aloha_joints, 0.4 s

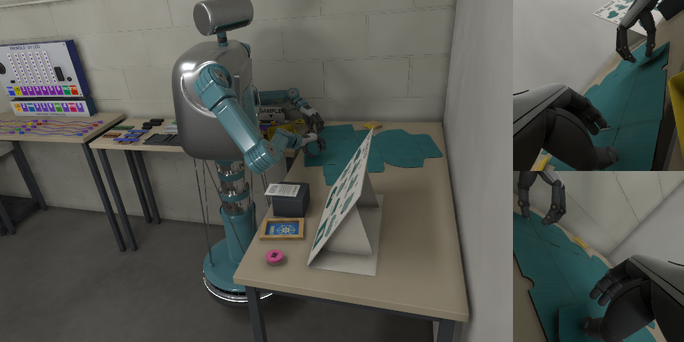R joints 43 28 -92 111 156 50 -104, 386 35 33, 34 27 -90, 71 55 44, 27, tips 14 27 123, 21 69 126, 4 70 125. L joints -15 31 10 108 84 -52 -65, 377 274 34, 28 -29 -91, -63 66 -40, 30, tips 15 -24 124, 21 -69 125, 4 -70 125. Torso joints 345. Base. Camera 462 -1526 811, -19 86 -47, 98 16 -12
[-0.269, 0.533, 0.182, 1.894, 1.465, -0.912, -1.128, 0.31, 0.015, -0.024, 0.124, 0.021, -0.069, 0.125, 0.004, -0.070, 0.125, 0.748, 0.497, -1.608, 1.931, 2.721, 0.876, -1.810, 0.28, 0.014, 0.027, 0.123, 0.021, 0.069, 0.126, 0.004, 0.070, 0.125, 0.345, 0.000, 0.000, 0.000]

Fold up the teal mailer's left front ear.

[-0.311, 0.494, 0.300, 1.795, 1.678, -0.933, -1.338, 0.31, 0.015, -0.024, 0.124, 0.021, -0.069, 0.125, 0.004, -0.070, 0.125, 0.736, 0.494, -1.607, 1.911, 2.698, 0.860, -1.796, 0.40, 0.017, 0.015, 0.125, 0.022, 0.069, 0.126, 0.004, 0.069, 0.125, 0.345, 0.000, 0.000, 0.000]
